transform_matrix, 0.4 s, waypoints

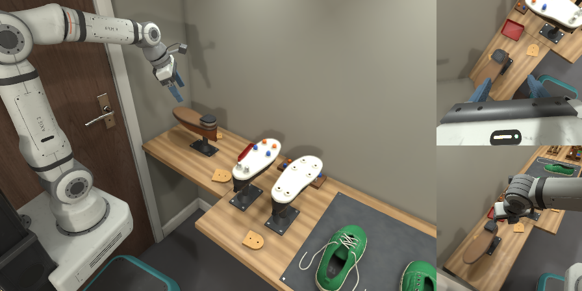R 495 -111 347, 33 -23 -92, -84 -51 -18, 80. Camera -224 -668 778, 70 39 -60, 48 -88 -1
matrix: 0.422 -0.844 0.332 0.495 -0.832 -0.506 -0.229 -0.111 0.361 -0.179 -0.915 0.347; gripper: 0.080

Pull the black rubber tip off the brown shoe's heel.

matrix: 0.013 -0.942 0.336 0.518 -0.977 -0.084 -0.197 -0.120 0.214 -0.325 -0.921 0.322; gripper: 0.076
